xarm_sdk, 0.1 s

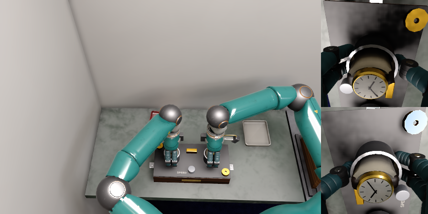R 447 -1 887, -1 1 -100, -87 49 2, 49, tips 0 -33 145, 12 33 146, -12 33 146. L 518 125 887, -2 1 -100, 87 -49 -2, 48, tips 0 32 145, 12 -34 147, -12 -33 146. Base. Camera -27 391 1963, 56 -24 -79, -45 -89 -4
right.set_servo_cartesian([447.2, -0.5, 887.1, 179.0, 0.4, -119.3])
right.set_gripper_position(329)
right.move_thumb(0.0, -32.7, 144.7)
right.move_index(11.5, 33.3, 146.4)
right.move_middle(-11.5, 33.0, 146.3)
left.set_servo_cartesian([518.1, 125.3, 887.1, -178.7, 0.4, 60.5])
left.set_gripper_position(325)
left.move_thumb(0.0, 31.7, 144.8)
left.move_index(11.5, -34.0, 146.7)
left.move_middle(-11.5, -33.4, 146.4)
base.move(0.0, 0.0, 0.0)

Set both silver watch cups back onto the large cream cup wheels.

right.set_servo_cartesian([447.2, -0.5, 882.0, 179.0, 0.4, -119.3])
right.set_gripper_position(231)
right.move_thumb(0.0, 6.7, 127.0)
right.move_index(11.5, 0.1, 135.4)
right.move_middle(-11.5, -0.1, 135.3)
left.set_servo_cartesian([518.1, 125.3, 881.1, -178.8, 0.4, 60.5])
left.set_gripper_position(228)
left.move_thumb(0.0, -6.8, 127.1)
left.move_index(11.5, 0.0, 135.7)
left.move_middle(-11.5, -0.3, 135.4)
base.move(-0.1, 0.1, 0.0)
